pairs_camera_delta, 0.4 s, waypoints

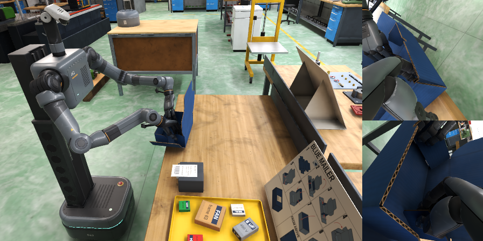R -27 97 1352, 47 85 22, 50 -47 73, 0, tips 15 40 122, 24 54 124, 6 52 124, -13 51 120. L -55 -28 1554, 35 77 53, 16 -61 78, 74, tips 17 -9 124, 29 -101 125, 6 -98 125, -16 -90 121. Base. Camera 843, -4 -85 -53

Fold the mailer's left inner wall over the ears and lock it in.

R: position x=+0 y=+17 z=+9 rotation rx=-0.2 ry=-1.0 rz=+1.5 thumb thumb_x=+6 thumb_y=+32 thumb_z=-17 index index_x=-1 index_y=-18 index_z=-9 middle middle_x=+0 middle_y=-10 middle_z=-5 ring ring_x=+0 ring_y=-2 ring_z=-1 | L: position x=+3 y=+3 z=+2 rotation rx=+0.1 ry=-0.1 rz=+0.1 grip=-5 thumb thumb_x=+0 thumb_y=-4 thumb_z=+0 index index_x=+0 index_y=+3 index_z=+1 middle middle_x=+0 middle_y=-1 middle_z=+0 ring ring_x=+0 ring_y=-3 ring_z=+0 | base forward=+0 left=+0 turn_left=+0.0
